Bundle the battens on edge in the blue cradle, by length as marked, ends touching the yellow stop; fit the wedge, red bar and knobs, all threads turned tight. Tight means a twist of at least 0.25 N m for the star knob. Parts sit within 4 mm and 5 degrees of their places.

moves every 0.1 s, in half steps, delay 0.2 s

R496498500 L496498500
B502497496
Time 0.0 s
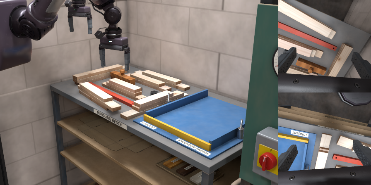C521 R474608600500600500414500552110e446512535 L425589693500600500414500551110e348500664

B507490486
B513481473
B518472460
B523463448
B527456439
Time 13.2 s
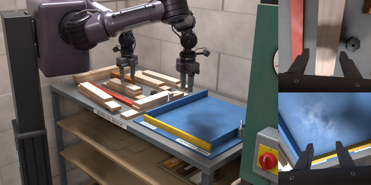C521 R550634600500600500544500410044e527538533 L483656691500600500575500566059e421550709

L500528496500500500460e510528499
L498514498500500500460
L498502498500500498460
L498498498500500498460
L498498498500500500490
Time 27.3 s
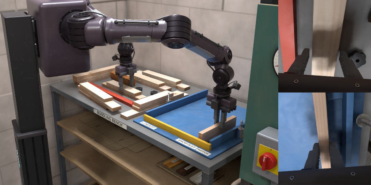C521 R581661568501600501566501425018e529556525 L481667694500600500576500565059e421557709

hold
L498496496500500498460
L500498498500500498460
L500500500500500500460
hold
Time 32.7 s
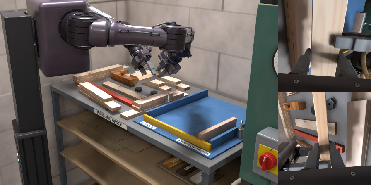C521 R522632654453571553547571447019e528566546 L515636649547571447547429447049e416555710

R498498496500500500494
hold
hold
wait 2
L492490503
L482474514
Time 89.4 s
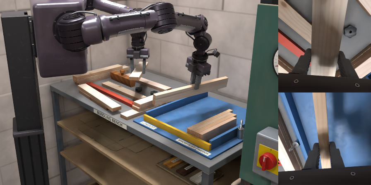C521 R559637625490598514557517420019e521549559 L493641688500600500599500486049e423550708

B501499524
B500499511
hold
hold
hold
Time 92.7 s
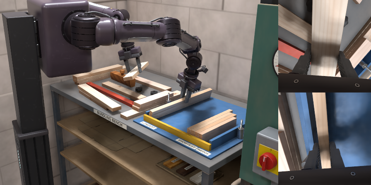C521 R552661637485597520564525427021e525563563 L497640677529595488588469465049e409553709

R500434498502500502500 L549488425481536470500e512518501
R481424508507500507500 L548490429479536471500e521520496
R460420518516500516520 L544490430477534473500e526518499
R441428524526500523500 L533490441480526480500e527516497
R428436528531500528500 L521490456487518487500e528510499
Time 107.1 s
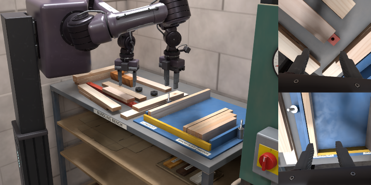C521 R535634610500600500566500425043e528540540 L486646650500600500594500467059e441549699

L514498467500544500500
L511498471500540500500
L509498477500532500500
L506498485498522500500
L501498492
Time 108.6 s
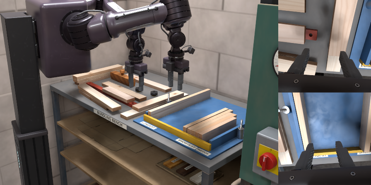C521 R542634602500600500566500425043e529540531 L500648643500600499566500425059e454548690

R538498452 L564536517500502498500
R524496468 L543552513
R510498485 L521558508
L504556504
L496544502
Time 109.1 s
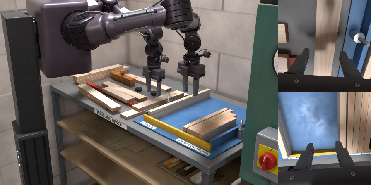C521 R554634589500600501566500425043e528541523 L518659647500600500565500424059e462556682

L496528502500500500460e511512487
Re501494512 L498514500500500500460e509504489
L498502500500500498460
L496498500500500498460
L496498500500500500490
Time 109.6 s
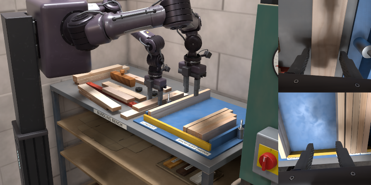C521 R554634589500600500566500425043e528540523 L518668648500600500565500424050e463559680

L496498500500500500490
R498498500500500502500 L498494500500500500490
R496498502506500505500 L498476500
R494498503513500510500 L498452500
R492498503518500516500 L498424502
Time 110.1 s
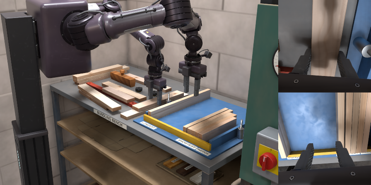C521 R554634589499600502566502425043e528540522 L518666648500600499565500424049e463558681

R491496505524500521500 L496406500498500498500
R491496507526500523500 L494408501489500491500
R491496507526500521500 L492422501478500481500
R493496507520502516500 L492448503469500474500
R493494509513502511500 L489472505463500470500
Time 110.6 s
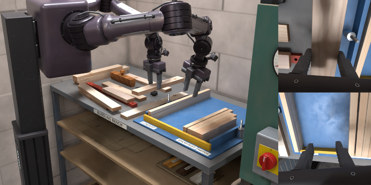C521 R552634590480595523563531429043e527545513 L518644647508599491565488425049e453548690

R486496521509500507500 L489484505459498467500e396530567
R480494538507500507500 L490482503460498465500
R471490559509500507500 L490482503463500468500
R465490577511500509500 L490482503465500470500
R460488586513500511500 L492484503472500477500
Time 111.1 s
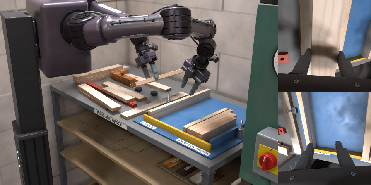C521 R548632599472590533559543432043e528548515 L516638648536583458555445437049e425555706

R460488592515500512500 L494488503482498484500
R460486590515500512500
R458486588513500511500 L498498498498500498500
R460486590515500512500
R460488590515500512500e504520557
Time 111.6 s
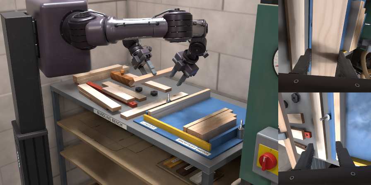C521 R537629624462582543554558438043e530553527 L515636649547571447547429447049e414560709

R458488588515500512500e504518555
R458492584513500510500
R462506570509500507500 L498496498
R466520553506502505500
R472526533
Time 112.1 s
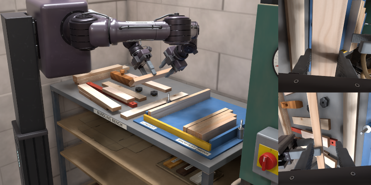C521 R526628648453572552547570446043e530559541 L515636649547571447547429447049e414560709

R480522520502500500500
R489514507
R498504500
hold
hold
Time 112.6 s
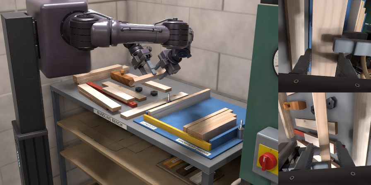C521 R522633654453571553546571447043e530563546 L515636649547571447547429447049e414560709

hold
hold
R498498496500500500472
hold
hold
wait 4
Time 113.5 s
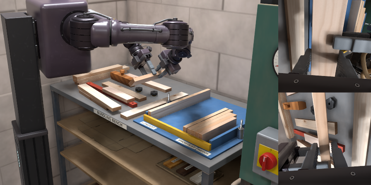C521 R522633654453571553546571447019e530563546 L515636649547571447547429447049e414560709

R498498498500500498494
L498498498500500500523
hold
R498498498502500500500
hold
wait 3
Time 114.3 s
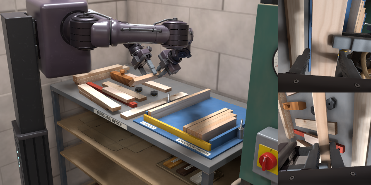C521 R522633654453571553547571447019e530563546 L515636649547571447547429447071e414560709

hold
L494492503
L482476514
R506500487496500498500 L464470514506500505500
R520502468489500491500 L441478502517500514500e479474504
R540506446482500484500 L428500476528500523500e508468501
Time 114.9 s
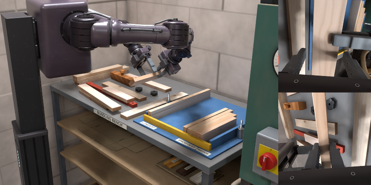C521 R522633654453571553547571447019e530562546 L512632652546571447547430447072e409558709

R561512426474500477500 L425526449535500530500
R574516414471500473500 L425544435538500534487
R577520408469500472500 L425548433538500534500
R575520408467500472500 L426544437539500532500e632478456
R574520410467500472500 L428540442539498532500
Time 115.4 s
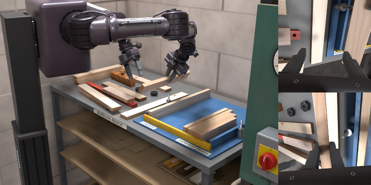C521 R537636636469588536558547434019e530551544 L492638641525592471562462431072e424552706

R574520410467500472500 L437532451533498528500
R573520409467500472500 L454522461522500519500
R570520413467500470500 L470512477513500511500
R568518417469500472500
R558514430472500477500 L494500499
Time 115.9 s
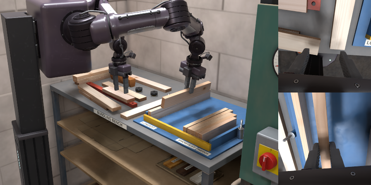C521 R559643611495600506566508425019e529545546 L477647628502600499567498426059e452550691

R542510448480500482500
R523506470489500489500
R508500487
R498498496498500500500
hold
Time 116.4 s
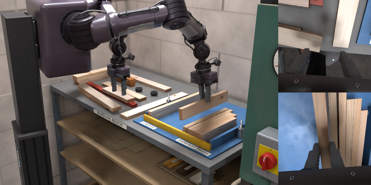C521 R572646597512599487565483426019e528545548 L476647628500600500567500426059e453550691

hold
hold
hold
R494498501 L498500500
hold
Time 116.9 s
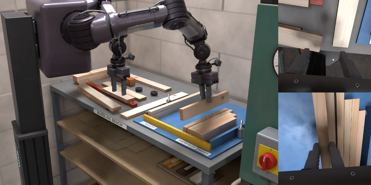C521 R572646597511598487565483426019e528545549 L476647627500600500567500426059e453550691

hold
hold
L517502508
R498500500 L538504516
R496514500498500498500 L561508527
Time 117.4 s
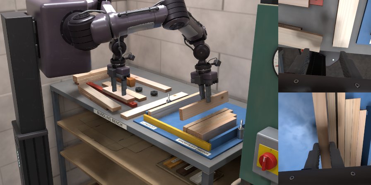C521 R571646597511598487565483426019e528545549 L478647628500600500567500426059e452551691

R496530500494500495500 L581510535
R494544499493500493500 L588510540500502500500e516498484
R494552499493500493500 L592510540e523494478
R494544499494500495500e498540520 L592512540e527504475
R496530498e501532512 L585520536
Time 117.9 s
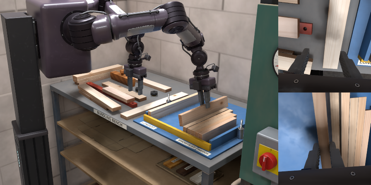C521 R571656598515597482564476427019e528551554 L500650638500600500566500425059e456550688

R493518489 L562542525
R494504483 L534564516
R492502479 L513574508
R492500483500500500510 L500568502
R490502485498500500504 L496552500
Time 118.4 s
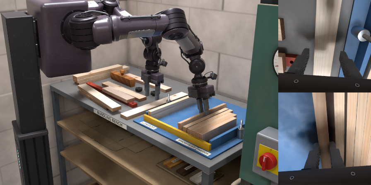C521 R570661596517597482564476427019e529554552 L515664645499600500566500425059e462558682

L496534498502500498460
R487500487 L496514496500500500460
L496502496500500500460
hold
hold
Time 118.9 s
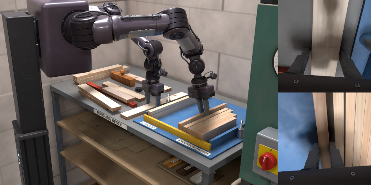C521 R571661595518597483564475427019e529554550 L515673645500600500566500425059e463563680

L496498498500500500460
R498496498 L498494500500500500490
R500484504 L500478502500500500490
R501466508 L500456502500500498490
R497442506 L498432500
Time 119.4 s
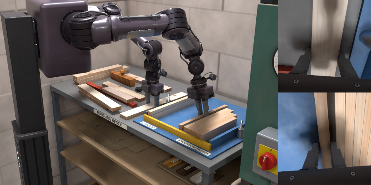C521 R569661594517597481564475427023e529553550 L515671645499600500566500425050e463563681

R489426507504500502520 L496412500
R473428527513500511500 L496402500498500500500
R456438549520500518500 L496406500494500495500e480452518
R444454568527500525500 L498426504483500486500e453466543
R437468579533500528500 L499450508470500477500
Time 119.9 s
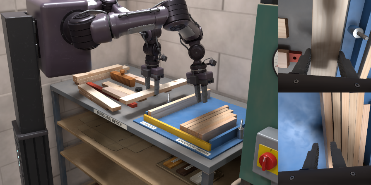C521 R565643601509599490565487425034e529545546 L515649645502600498566497425050e458550686

R432474583533500530500 L497470510465500470500
R432472583533500530500e502512498 L497478510465500468500
R433472581535500530500 L497482508465500470500
R433470577535500528500 L497482506463500470500
R435470577535500528500 L497482506465500470500
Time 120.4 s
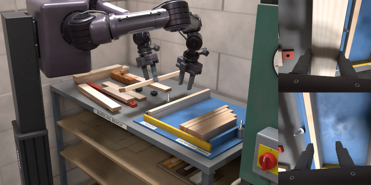C521 R547635623481596521563528428043e530547542 L515640647528591468560458432050e433553703

R435470577535500530500 L497482506471500473500
R437472575533500530500 L497486506478500479500
R440476572531500528500 L498490504483500486500
R447494562524500519500
R456514549515500512500 L500496498498498498500
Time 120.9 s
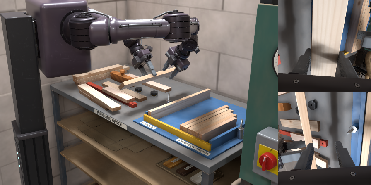C521 R529628645457576548550565443043e530558541 L514636649546572447547430446050e414561709

R468524533
R480522520
R489512507
hold
hold
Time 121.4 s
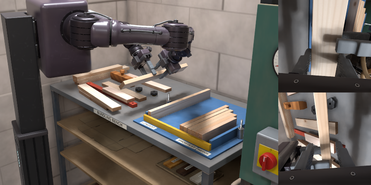C521 R521632654453571553547571447043e530564546 L515636649547571447547429447050e414561709

L498498496
R498498498
hold
hold
hold
L498498496
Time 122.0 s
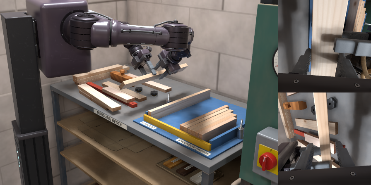C521 R522632654453571553547571447043e530564546 L515636649547571447547429447050e414561709

hold
hold
hold
R498498496500500500472
hold
L498496498
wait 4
